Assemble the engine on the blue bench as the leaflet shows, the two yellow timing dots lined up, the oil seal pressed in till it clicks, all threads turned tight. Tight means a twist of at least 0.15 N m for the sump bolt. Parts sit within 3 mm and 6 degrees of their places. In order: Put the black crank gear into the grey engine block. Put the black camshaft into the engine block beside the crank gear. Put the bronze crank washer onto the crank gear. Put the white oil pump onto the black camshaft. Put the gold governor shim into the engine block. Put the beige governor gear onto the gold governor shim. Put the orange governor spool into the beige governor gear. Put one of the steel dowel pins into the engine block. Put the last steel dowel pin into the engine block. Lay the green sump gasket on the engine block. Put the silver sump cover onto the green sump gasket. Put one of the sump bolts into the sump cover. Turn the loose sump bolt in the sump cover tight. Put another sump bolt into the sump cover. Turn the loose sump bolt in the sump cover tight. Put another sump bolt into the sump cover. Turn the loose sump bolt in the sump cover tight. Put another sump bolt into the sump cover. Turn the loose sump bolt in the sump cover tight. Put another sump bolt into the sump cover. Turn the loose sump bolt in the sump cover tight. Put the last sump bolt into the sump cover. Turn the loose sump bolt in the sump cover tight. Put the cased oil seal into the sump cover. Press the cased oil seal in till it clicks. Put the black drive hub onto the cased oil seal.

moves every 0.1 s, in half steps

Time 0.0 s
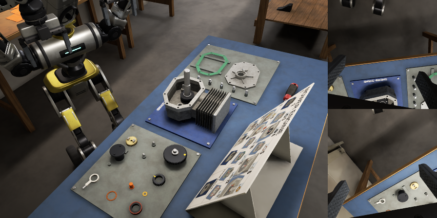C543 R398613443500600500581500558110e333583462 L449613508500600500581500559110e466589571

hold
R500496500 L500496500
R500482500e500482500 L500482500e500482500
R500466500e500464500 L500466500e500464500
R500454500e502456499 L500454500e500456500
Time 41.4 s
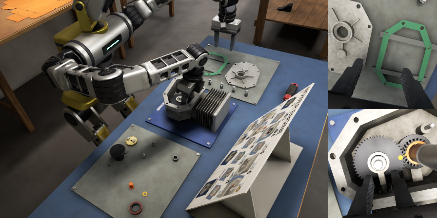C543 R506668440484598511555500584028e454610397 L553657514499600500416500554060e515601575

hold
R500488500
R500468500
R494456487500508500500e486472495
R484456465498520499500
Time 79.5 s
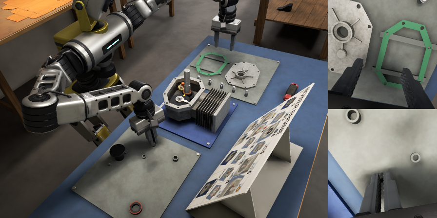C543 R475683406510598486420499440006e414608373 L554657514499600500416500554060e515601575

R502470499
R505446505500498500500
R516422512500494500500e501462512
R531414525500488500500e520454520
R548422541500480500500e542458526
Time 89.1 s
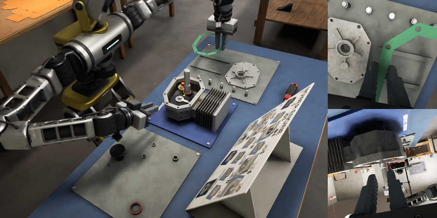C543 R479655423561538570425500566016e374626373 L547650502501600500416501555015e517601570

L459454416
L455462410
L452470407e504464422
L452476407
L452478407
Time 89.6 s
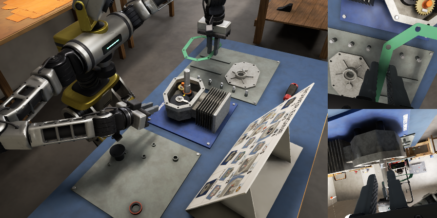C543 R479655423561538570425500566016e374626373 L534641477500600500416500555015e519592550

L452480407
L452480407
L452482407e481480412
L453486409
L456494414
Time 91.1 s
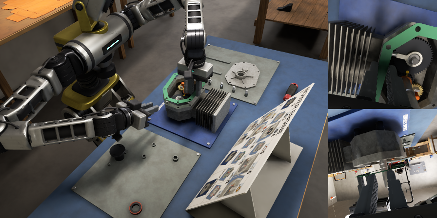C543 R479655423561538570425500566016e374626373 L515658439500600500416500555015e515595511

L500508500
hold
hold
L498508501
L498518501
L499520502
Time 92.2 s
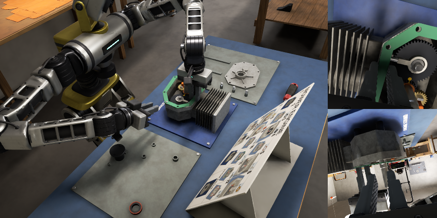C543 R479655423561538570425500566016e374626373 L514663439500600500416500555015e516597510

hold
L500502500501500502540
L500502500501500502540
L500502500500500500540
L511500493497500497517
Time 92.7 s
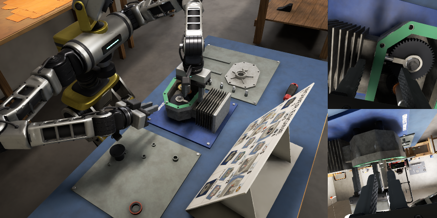C543 R478655424561538570425500566016e374626373 L512663440499600501416498555058e516597511

R503502497
hold
hold
hold
L522490488
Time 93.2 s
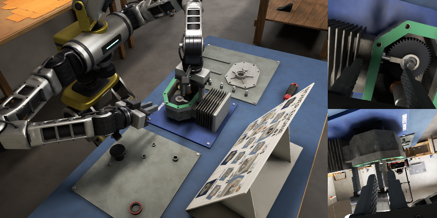C543 R478655424561538570425500566016e374626373 L512663441497600502416497555062e516597510

L526470489497498495500
L545454496494490493500
L575440511493474489500
L609450529492458486500
L593502546497456495500
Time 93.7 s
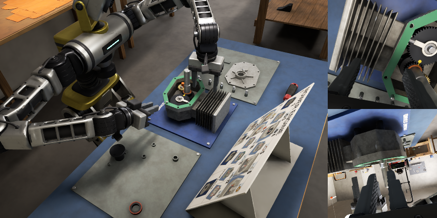C543 R479655423561538570425500566016e374626373 L527655445499600501407499536066e517595515

L591524552499452496500
L585530562499452498500e519508549
L579530572499450498500e517506556
L571530580499450498500e517508562
L566532584500450500500e515512564
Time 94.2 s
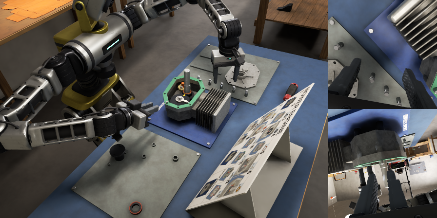C543 R479655423561537570425500566016e374626373 L548664464500600500400500491066e522598529

L563532587500450500500e512512561
L563532587500452500500
L563530587500452500500
L560530585502452499500
L557528580502454499500e506530546
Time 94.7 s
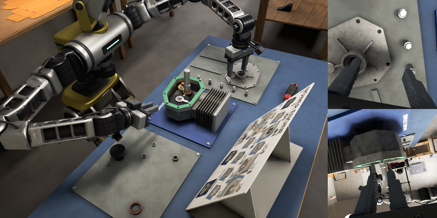C543 R479655423561538570425500566016e374626373 L565672488500600500415500447066e524602545

L549524566500462500500
L536518548500474500500
L520508528501484498500
L507504511
hold
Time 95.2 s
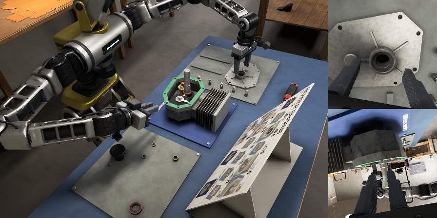C543 R479655423561538570425500566016e374626373 L571675497500600500426500433066e525607551

hold
L502510499
L501522498499502502500
L501528498
L501526498
L500522500
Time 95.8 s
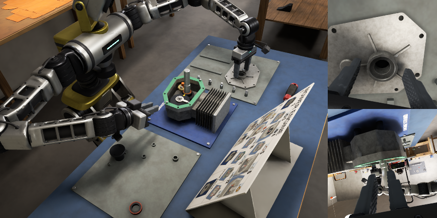C543 R479655423561538570425500566016e374626373 L571681496499600500425499433066e526609550

L500516500
hold
L500502500
hold
hold
L500500500500500500460
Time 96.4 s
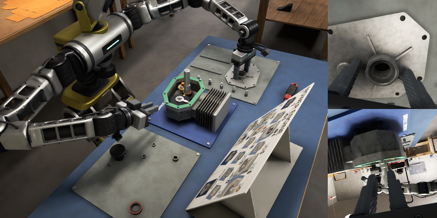C543 R479655423561538570425500566016e374626373 L571683497499600500425499433066e526610550

L500500500500500500460
L500500500500500500460
L500500500500500500490
L500500500500500500490
L500500500500500500490
L500490500
L500470500
L497438497499504498500
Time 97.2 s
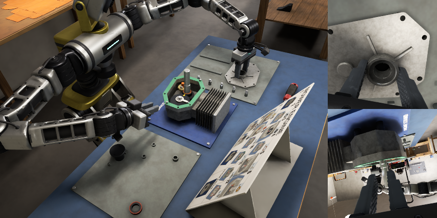C543 R479655423561538570425500566016e374626373 L571681497499600500425499433046e526610550

L492410494499512498500
L480398487500528500500
L467404478500548500500
L457420470502562499500e488462493
L453436471502566499500e490470494
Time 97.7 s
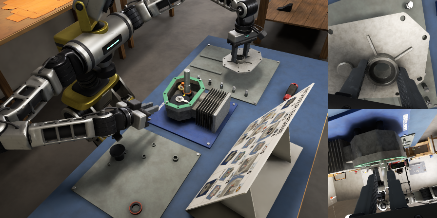C543 R479655423561538570425500566016e374626373 L565658492499600500408499462046e523600551

L453450471500566500500e493478496
L453460471500566500500e493482496
L452466469500566500500e494484491
L452470469500566500500e495488491
L454472469500566500500e497490488
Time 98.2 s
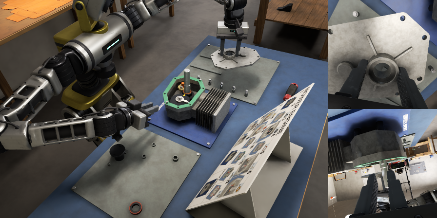C543 R479655423561538570425500566016e374626373 L552647484499600501403499524046e521595549

L454474469500566500500e496490486
L452474469500566500500e496490486
L452474469499568498500e496490486
L453474471499568498500e496490485
L453474471500566500500e495490481
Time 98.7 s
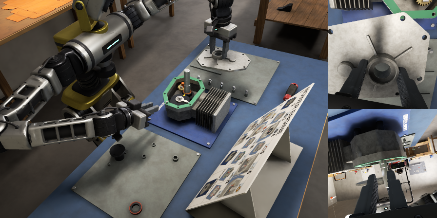C543 R479655423561538570425500566016e374626373 L539641476500600501437499578046e521593545

L452474469498566501500e496492478
L454474469498566501500e496492478
L453474471500566500500e496492476
L453474471500566500500e495492474
L452474469500566500500e495492472
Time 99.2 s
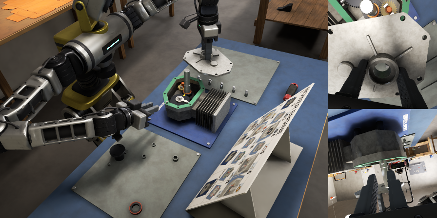C543 R479655423561538570425500566016e374626373 L526635467500600501495499600046e520591538

L452474469500566500500e494492471
L452476469498566501500e494494471
L455478471498566501500e494496471
L455488471500566500500e494500471
L455504471500564500500e498506469
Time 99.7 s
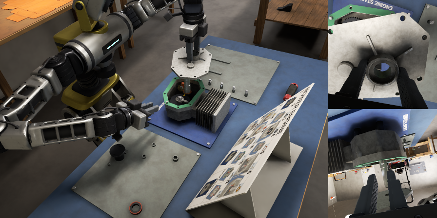C543 R479655423561538570425500566016e374626373 L514630459501600501555499583046e518590529

L463520477498550501500e503512479
L480530487498528501500e506514490
L491528496500512500500e505512497
L498512499e502506499
Le501500502
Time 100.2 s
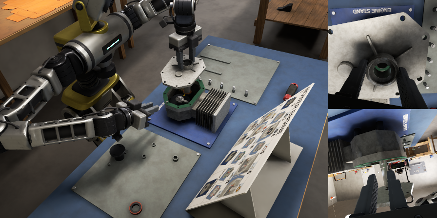C543 R479655423561538570425500566016e374626373 L508636456501600501575499566046e519593526

L500496500499500502500
hold
hold
L500504500
L500514500498500499500
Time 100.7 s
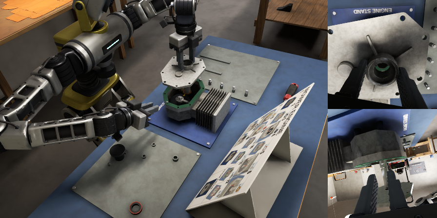C543 R479655423561538570425500566016e374626373 L509637456500600500575500566046e519593526

L500526500
L500532500
L500538500
L500540500
L500542500
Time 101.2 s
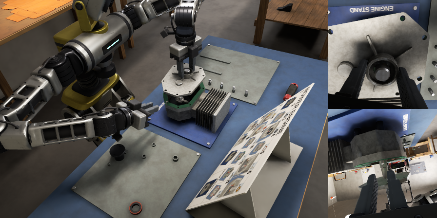C543 R479655423561538570425500566016e374626373 L509647456501600499575499566046e522598527

L500540500
L500532500e504510501
L498520501e502506501
L498508501e501502502
hold
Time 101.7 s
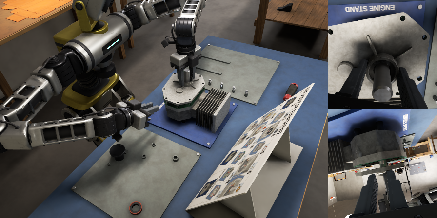C543 R479655423561538570425500566016e374626373 L509655456501600500575499566046e523601527

hold
hold
hold
L500504500
L500512500501498502500
L500512500
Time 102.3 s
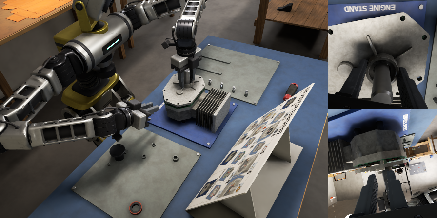C543 R479655423561538570425500566016e374626373 L509657456500600500574500567046e523602527

L499508498
L498506501
hold
L500500500
L500500500
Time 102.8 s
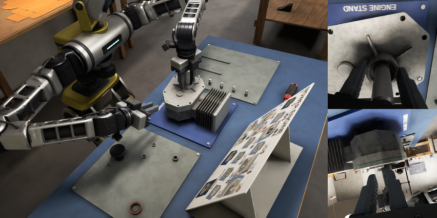C543 R479655423561538570425500566016e374626373 L509659456501600500574500567046e523603526

L500500500
hold
hold
R509506512500500500491 L500502500500500500512
R521512523
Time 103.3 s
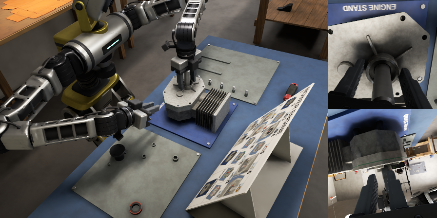C543 R480656425561538570425500566005e375626373 L509659456501600500574499567058e523603526

R527518532
R530520535 L500498500
R530516533e545494490 L498482501e501500502
R523512525 L500460500e495482503
R512506513 L501434502e487464506
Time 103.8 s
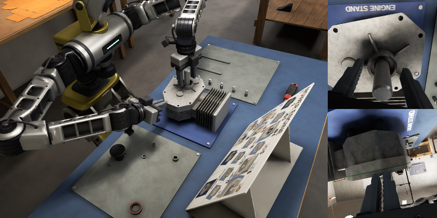C543 R487660433561537570425500566005e387626370 L509653456501600500574500567058e523601526

L500416506500492500500e484456509
L501420520500468500500
L505438540500442500500
L506472552500426500500
L505500557500420500500
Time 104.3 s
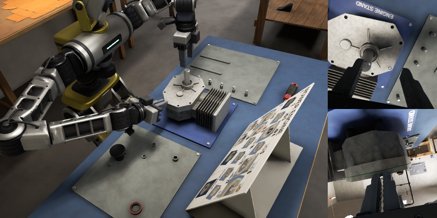C543 R487660433561537570425500566005e387626370 L509638465501600500537500593058e520592534

L505522559501418502500e500494560
L505532559500416500500e498496563
L505538559500416500500e498502561
L505542559500416500500e497508559
L505544559500416500500e495510559
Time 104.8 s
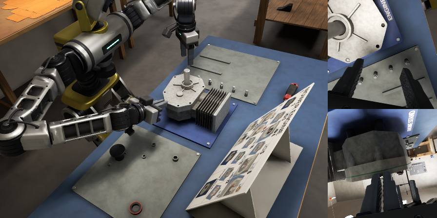C543 R487660433561537570425500566005e387626370 L511648481501600500461500592058e519592551

L505544559501416502500e493512558
L505544559501416502500
L505544559500416500500
L505548559500416500500
L504554555500420500500
